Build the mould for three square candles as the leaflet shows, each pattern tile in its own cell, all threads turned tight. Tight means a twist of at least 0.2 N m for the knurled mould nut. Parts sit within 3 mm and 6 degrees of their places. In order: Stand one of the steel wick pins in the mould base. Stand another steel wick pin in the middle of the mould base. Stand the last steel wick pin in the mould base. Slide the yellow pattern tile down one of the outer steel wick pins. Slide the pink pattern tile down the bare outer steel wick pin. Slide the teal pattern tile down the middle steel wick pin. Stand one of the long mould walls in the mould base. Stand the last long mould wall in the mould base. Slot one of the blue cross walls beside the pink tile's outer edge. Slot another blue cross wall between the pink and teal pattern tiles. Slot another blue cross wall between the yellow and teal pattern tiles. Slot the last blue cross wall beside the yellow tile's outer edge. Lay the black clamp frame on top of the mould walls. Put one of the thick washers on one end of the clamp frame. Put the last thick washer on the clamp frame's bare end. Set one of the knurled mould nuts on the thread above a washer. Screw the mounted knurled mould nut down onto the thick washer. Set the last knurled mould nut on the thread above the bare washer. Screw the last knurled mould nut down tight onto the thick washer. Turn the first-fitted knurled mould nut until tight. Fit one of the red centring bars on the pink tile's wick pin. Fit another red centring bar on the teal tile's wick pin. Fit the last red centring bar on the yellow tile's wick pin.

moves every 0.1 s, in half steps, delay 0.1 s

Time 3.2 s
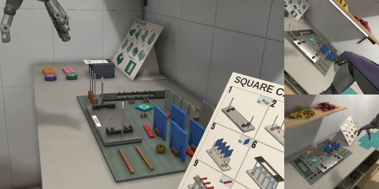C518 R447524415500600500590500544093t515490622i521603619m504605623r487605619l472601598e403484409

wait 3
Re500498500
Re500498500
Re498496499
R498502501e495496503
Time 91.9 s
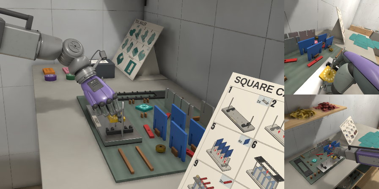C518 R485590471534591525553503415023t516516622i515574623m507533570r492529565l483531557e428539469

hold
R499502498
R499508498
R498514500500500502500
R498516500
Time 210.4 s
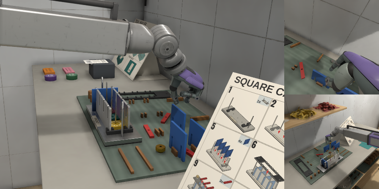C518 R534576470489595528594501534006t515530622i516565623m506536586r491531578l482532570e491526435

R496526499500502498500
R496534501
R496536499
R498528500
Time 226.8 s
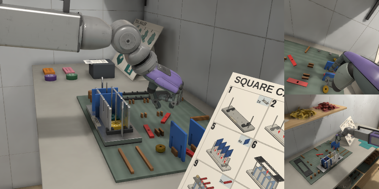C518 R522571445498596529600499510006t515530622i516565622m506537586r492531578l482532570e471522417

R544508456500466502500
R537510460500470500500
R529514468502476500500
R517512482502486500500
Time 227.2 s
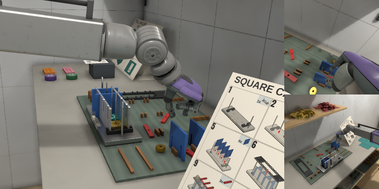C518 R529574437491595528595499531006t515530622i516565622m506537586r492531578l482532570e484524406

R509510490500492500500
hold
R499502498
hold
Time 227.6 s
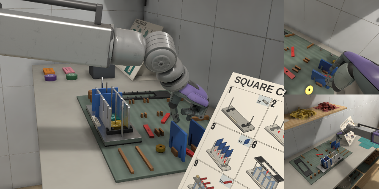C518 R531576436490595528594500534006t515530622i516565622m506537586r492531578l482532570e486526405

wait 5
R498496500
hold
R498498500
hold
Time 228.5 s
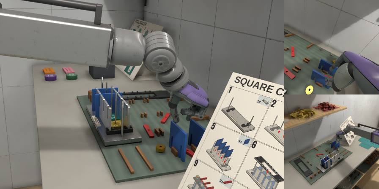C518 R530576436490595528594500534006t515530622i516565622m506537586r492531578l482532570e486526405

hold
R498506500
R496514501500502500500
R496526501
R496534501
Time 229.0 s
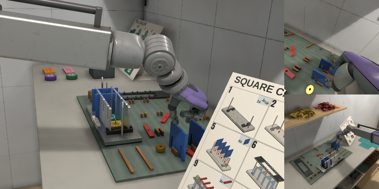C518 R530580436490595528594500533006t515530622i516565622m506537586r492531578l482532570e485528405

R498534500
R498528500
R498518500
R498510500
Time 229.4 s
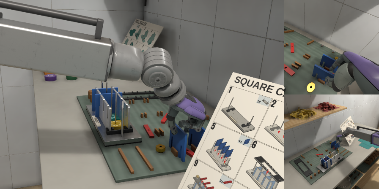C518 R530585436490595528594500533006t515530622i516565622m506537586r492531578l482532570e485534405

hold
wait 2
Rt500504500i500501500
Rt500506500i500499500
hold
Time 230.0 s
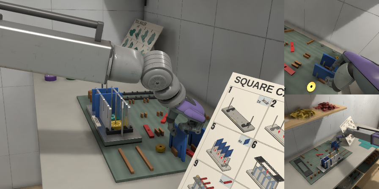C518 R530585436490595528594500533003t515533622i516565622m506537586r492531578l482532570e485534405

Rt500505500i500499500
Rt500504500i500499500
Rt500504500i500498500
Rt500504500
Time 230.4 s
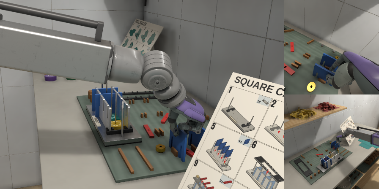C518 R530585436490595528594500533000t515538622i516564622m506537586r492531578l482532570e485534405

Rt500504500i501496499
Rt500504500i501495499
Rt500504500i501497500m500499500
Ri499504501
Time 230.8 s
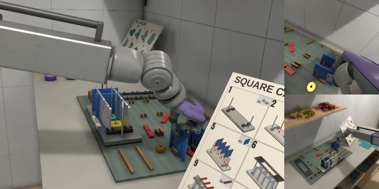C518 R530585436490595528594500533000t515540623i516560622m506537587r492531578l482532570e485534405

Rt500506497i499504500r500500499
R499498498500500502500t501517493i501490498m500498496r500499496l501500497
Rt502524489i503480494l502499496
Rt502524489i503480494m500498496r500499496
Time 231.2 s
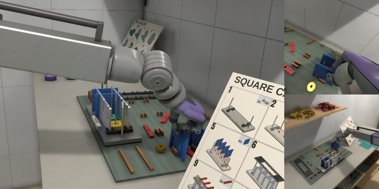C518 R530586436490595528594501533000t516544622i516560622m506537586r492531576l482532568e486534405

Rm501498496r500499496l502500496
Rm501498496r500499496l502500496
Rm501498496r500499496
Rm500498496r500499496l501499496
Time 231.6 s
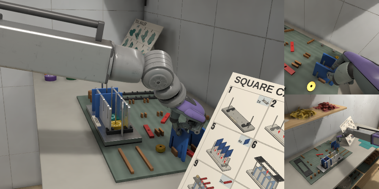C518 R530585436490595528594501533000t517545622i516560622m506537584r492529571l484531562e486534405

hold
Rm500498496r500499496l500500497
Rr500499496l500500498
R498494500
R498488500m501498496r500500496l500500498
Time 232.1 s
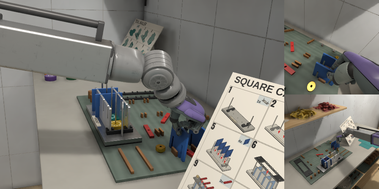C518 R530585436489595528594501533000t516545622i516560622m506537583r492528567l483530559e486534405

R498474500500502498500
R496462501500504498500
R488452507500508500500
R480450513500516500500m500498496r500501498
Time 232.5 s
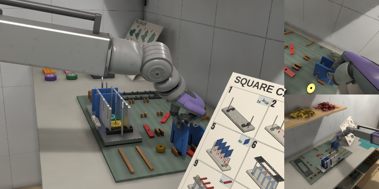C518 R529579437491596528595500531000t516545622i516560622m506537582r492528565l483530557e484528406

R469452523500524500500
R462458527500532500500
R457460530500534500500
R457460532500536500500
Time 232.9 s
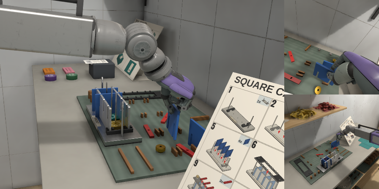C518 R523570442497595529599500511000t516545622i516560622m506537582r492529564l483530557e473521414

R456462534500536500500
R456462534500538500500m501499496
R457462532500536500500
R455462532500536500500
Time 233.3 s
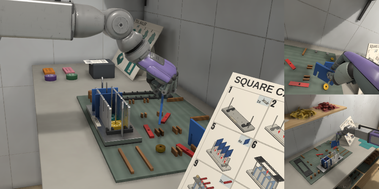C518 R514563449504596529599500485000t516545622i516560622m506537581r492529564l483530557e460515426

R456462534500536500500
R456462534500538500500t501522489m500499496
R456464534500536500500
R457464532500536500500
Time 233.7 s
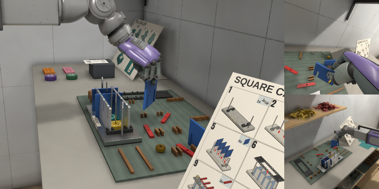C518 R506555456512595527592500460000t516545622i516560622m506537579r492529564l483530557e450508438

R456466534500536502500m500499496
R458468535500536502500
R458476535500536502500
R456482534500538500500m500499497
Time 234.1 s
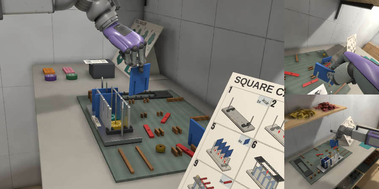C518 R496549464519595523577500436000t516545622i516560622m506537577r492529564l483530557e443503451

R456488534500538500500
R459492533500536502500
R459494533500536502500t502522489m501498498
R456496534501536502500
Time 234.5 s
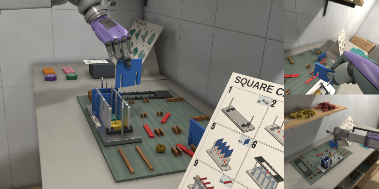C518 R488547470525595517557499418000t516545622i516560622m506535575r492529564l483530557e438502464

R456502534501536502500
R460508533500534502500m500499497
R466516528500530502500
R474522520500524502500
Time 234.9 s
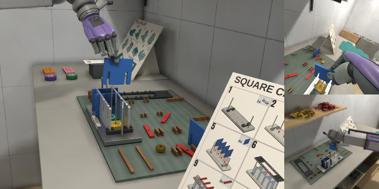C518 R481549476528595512540500408000t516545622i516560622m506535574r492529564l483530557e435503476

R482522512501514502500
R491516504501506502500
R496508499
hold
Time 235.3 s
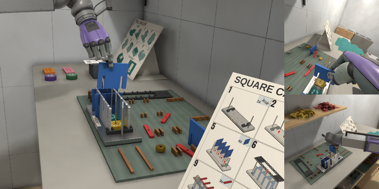C518 R479552478528595510533500406000t516545622i516560622m506535573r492529564l483530557e435506479

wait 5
R501498496
R501498496500502500500
hold
hold
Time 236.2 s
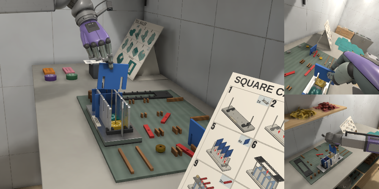C518 R479552478528596510533500405000t516545622i516560622m506535573r492529564l483530557e436506479

R499502498501500496500
R498506500502500490500
R496514501503502488500
R498522501503502488500t503522489m500498498
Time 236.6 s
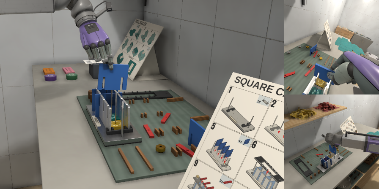C518 R479554478532594511532500405000t516545622i516560622m506535573r492529564l483530557e433508479

R498530500500502492500
R499532498
R499526498
R499518498m501499497
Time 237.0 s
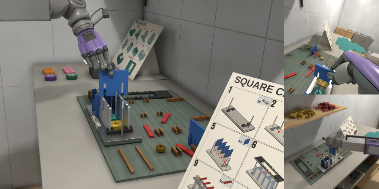C518 R479560479536593510531498405000t516545622i516560622m506534573r492529564l483530557e432514480

R500510498
R500506498
hold
R499500496
